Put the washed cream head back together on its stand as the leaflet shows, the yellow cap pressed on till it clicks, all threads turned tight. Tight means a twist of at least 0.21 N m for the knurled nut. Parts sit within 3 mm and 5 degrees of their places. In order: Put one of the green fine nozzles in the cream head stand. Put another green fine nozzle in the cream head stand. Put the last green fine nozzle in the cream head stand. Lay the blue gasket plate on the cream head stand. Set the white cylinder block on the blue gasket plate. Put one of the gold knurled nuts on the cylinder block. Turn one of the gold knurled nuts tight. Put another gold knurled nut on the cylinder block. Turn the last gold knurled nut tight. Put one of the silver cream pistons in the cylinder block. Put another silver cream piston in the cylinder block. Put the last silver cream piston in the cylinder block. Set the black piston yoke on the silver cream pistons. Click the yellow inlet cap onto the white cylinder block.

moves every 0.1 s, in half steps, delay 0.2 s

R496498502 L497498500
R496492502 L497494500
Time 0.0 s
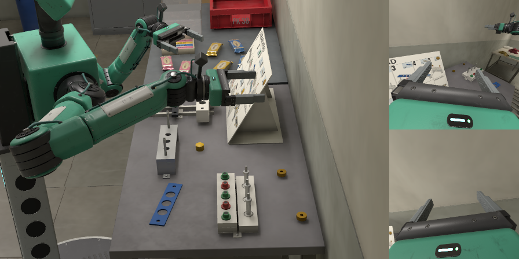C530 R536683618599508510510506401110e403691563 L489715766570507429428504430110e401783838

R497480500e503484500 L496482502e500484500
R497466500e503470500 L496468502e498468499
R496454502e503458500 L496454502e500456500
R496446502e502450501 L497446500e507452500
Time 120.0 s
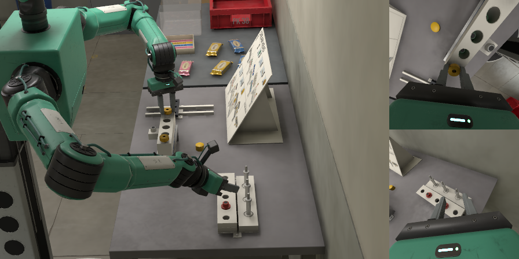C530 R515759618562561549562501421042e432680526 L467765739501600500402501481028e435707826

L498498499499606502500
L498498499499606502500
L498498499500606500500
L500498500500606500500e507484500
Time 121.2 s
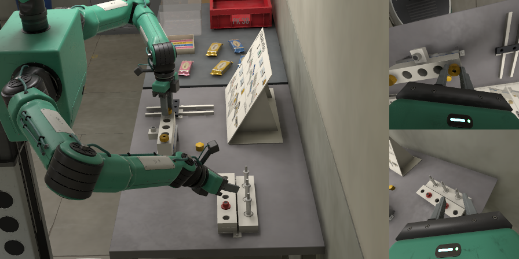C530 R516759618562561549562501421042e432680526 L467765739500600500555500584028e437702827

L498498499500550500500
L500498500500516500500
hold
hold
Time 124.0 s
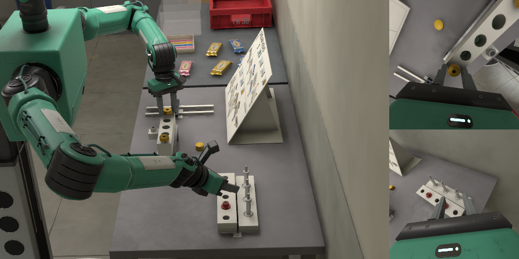C530 R516759617562561549562501421042e432680526 L467765739500600500424500435037e434709826

L497500500501396498500
L497500500501394498500e500510497
L498498499500394500500
L500498500500394500500
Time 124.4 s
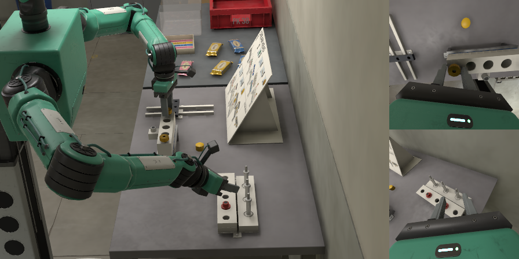C530 R516759618562561549562501421042e432680526 L467765739500600500481500402037e434711826

L497498500500396500500
L497500500500394500500e498508499
L497498500501394498500
L497498500501394498500
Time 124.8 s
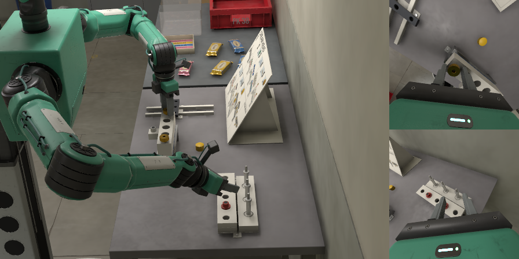C530 R516759617562561549562501421042e432680526 L467765739500600500564500423037e433713826

L497500500500412500500
L500500500500450500500
hold
hold
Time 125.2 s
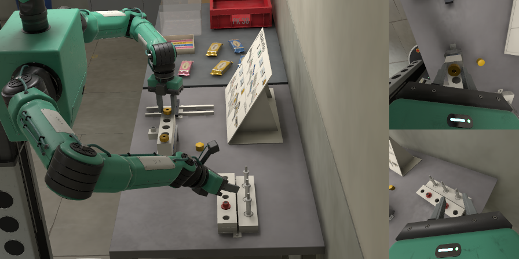C530 R515759617562561549562501421042e432680526 L467765739500600500596500473037e432716825

L497498500
hold
hold
L497498500
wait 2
L497498500500500500485
hold
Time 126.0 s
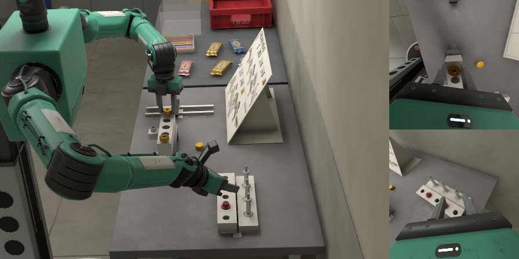C530 R516759617562561549562501421042e432680526 L467765739500600500596500473037e432716825

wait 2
L497498500500502500500
L497498500500534500490
L497500500500576500500
L497500500500600500500e505486504
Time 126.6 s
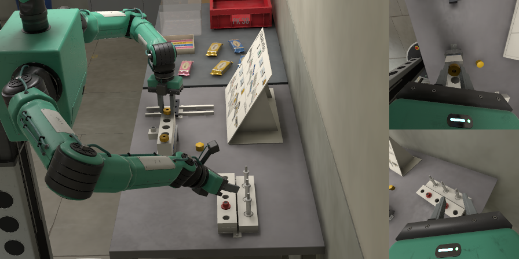C530 R516759617562561549562501421042e432680526 L467765739500600500595500470028e432715825

L497500500500604500500
L499500502500606500500
L499500502500606500500
L499500502500606500500
